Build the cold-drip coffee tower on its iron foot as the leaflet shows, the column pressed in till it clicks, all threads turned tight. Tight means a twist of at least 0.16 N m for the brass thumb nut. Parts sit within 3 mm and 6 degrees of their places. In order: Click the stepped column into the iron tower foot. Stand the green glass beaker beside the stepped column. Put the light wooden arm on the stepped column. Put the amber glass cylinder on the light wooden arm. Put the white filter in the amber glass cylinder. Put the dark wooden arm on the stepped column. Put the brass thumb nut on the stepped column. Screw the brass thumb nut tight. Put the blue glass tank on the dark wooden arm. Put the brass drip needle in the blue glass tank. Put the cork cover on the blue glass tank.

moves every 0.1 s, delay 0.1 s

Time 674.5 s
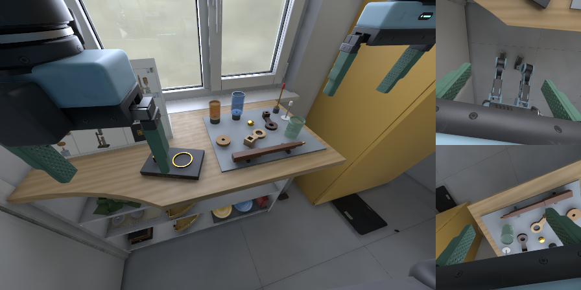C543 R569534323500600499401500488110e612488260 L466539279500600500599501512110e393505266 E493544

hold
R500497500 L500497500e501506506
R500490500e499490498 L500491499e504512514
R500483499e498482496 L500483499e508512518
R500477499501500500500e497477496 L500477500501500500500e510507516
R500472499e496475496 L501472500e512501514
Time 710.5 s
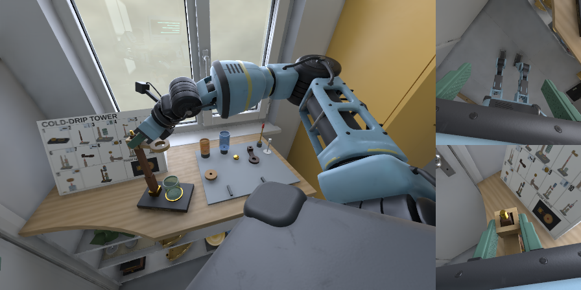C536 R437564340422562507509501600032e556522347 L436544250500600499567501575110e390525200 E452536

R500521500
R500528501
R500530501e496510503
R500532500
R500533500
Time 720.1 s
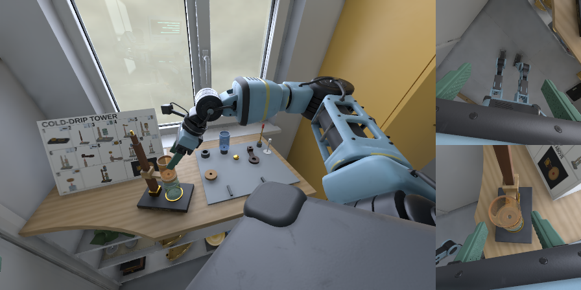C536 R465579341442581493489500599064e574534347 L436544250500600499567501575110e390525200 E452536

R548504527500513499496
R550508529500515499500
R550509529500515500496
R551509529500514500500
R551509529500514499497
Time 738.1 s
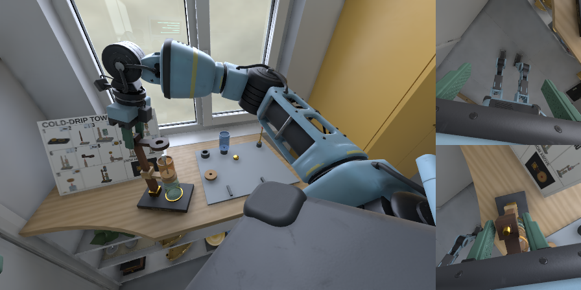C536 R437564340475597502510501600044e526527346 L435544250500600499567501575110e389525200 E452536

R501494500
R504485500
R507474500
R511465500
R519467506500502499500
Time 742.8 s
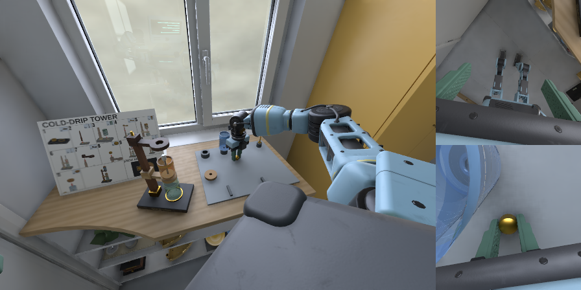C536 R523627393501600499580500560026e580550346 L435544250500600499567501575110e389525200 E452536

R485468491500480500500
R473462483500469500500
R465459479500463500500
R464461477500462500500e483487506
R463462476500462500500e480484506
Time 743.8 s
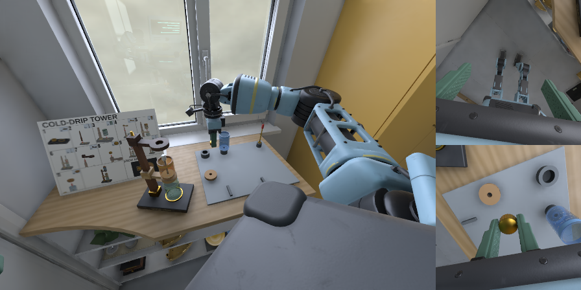C536 R488585372500600500464500593026e562538350 L435544250500600499567501575110e389525200 E452536

R463460477500461500500
R463462476500462500500e464480498
R463462476500462500500e464477495
R463461476500462500500e460478493
R463462477500463500500
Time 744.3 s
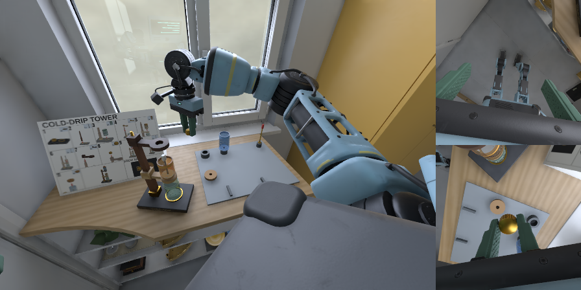C536 R470566360500600500414500551026e542527349 L436544250500600499567501574110e389525200 E452536

R462464476500462500500e460476486
R460472475500461500500e459477483
R459478474500462500500e459483481
R460489474500465500500
R464498478501470500500
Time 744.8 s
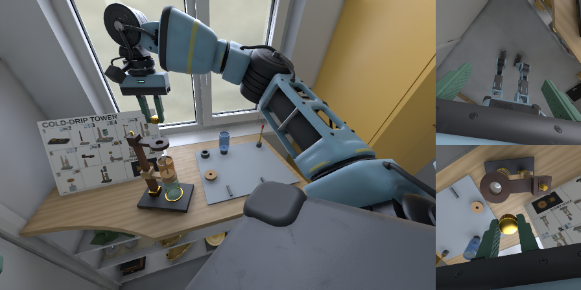C536 R448550346501600499402501482026e519517340 L436544250500600499567501574110e389525200 E452536

R473501484500478501500
R483502489500486501500
R492501495500493500500
hold
hold
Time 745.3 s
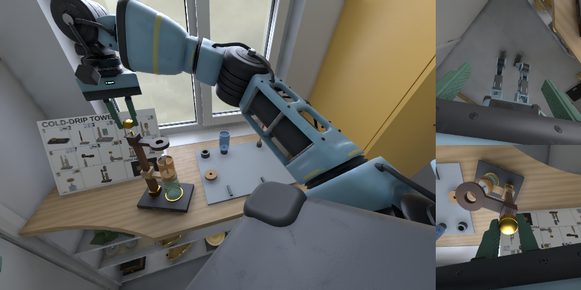C536 R437550340501600500411501454026e511517336 L436544250500600499567501575110e390525200 E452536

hold
R500504501
R500508501
R500509501
R500508501
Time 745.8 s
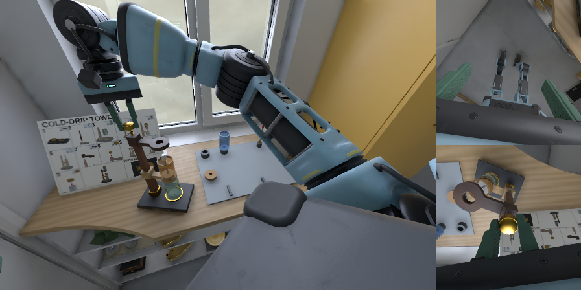C536 R437553340501600499411501454026e511519336 L436544250500600499567501575110e390525200 E452536

R500508501
R500507500
R500504500
hold
hold
R500501501500525500500e503489497
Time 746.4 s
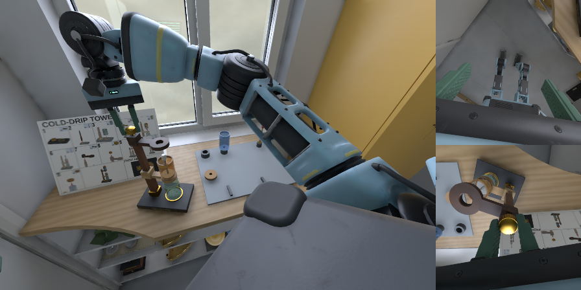C536 R437555340501600499411500454026e511520337 L436544250500600499567501575110e389525200 E452536

R500501501500550500500
R500501501500559500500
R500501501500559500500
R500501500500559500500e502493498
R500501500501559500500
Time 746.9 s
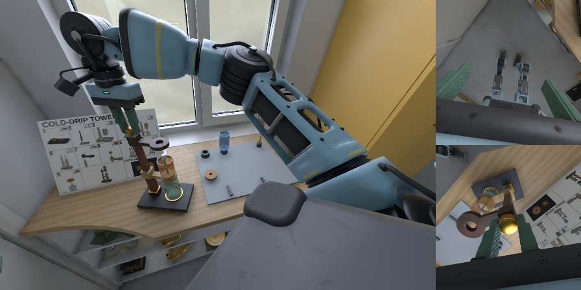C536 R437556340501600499415501553026e513515336 L436544250500600499567501575110e389525200 E452536

R500501500500559500500
R500501500500559500500e501493497
R500501500500559500500
R500501500500559500500
R500501500500560500500e500490495
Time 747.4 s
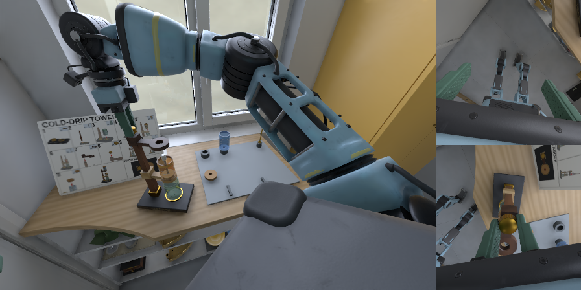C536 R438556340501600500499500600026e513512334 L436544250500600499567501575110e389525200 E452536

R500501500500559500500
R500501500500556500500
R499501500500553500500
R499501500500554500500
R499501500500556500500
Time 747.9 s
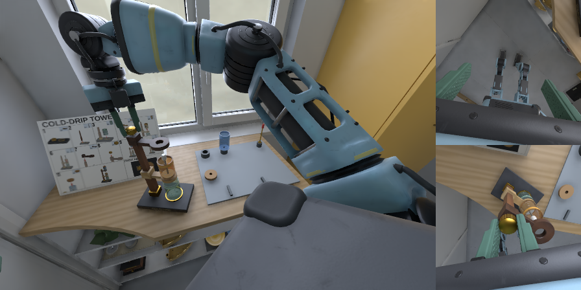C536 R438556340501600500587499549026e514507332 L436544250500600499567501575110e389525200 E452536

R499500500500558500500
R499500501500559500500
R499500501500560500500
R499500501500560500500
R499500501500559500500
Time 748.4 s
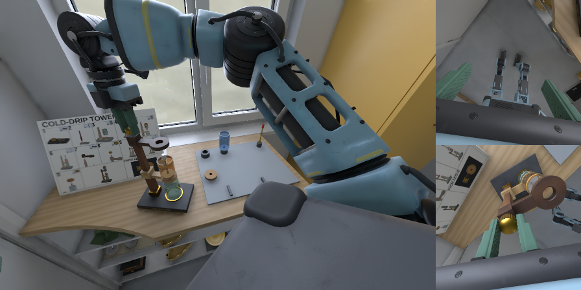C536 R437556340501600500583499444026e513504329 L436544250500600499567501575110e389525200 E452536

R499500501500558500500
R499500501500541500500e500492493
R500500501500518500500
hold
hold
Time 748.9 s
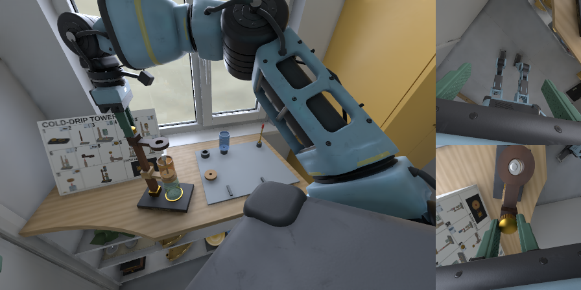C536 R437556340501600499527499404026e513501327 L436544250500600499567501575110e389525200 E452536

R499500500500500500510
hold
R500500500500499500500
R501500500500483500500e502507507
R501500500501460500500
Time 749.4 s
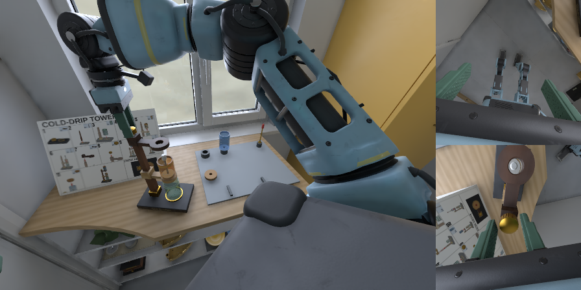C536 R437556340501600500530499405036e513502328 L436544250500600499567501575110e390525200 E452536

R501501501500448500500
R500500500500445500500
R500500500500444500500
R500500500500445499500
R500500500500446499500
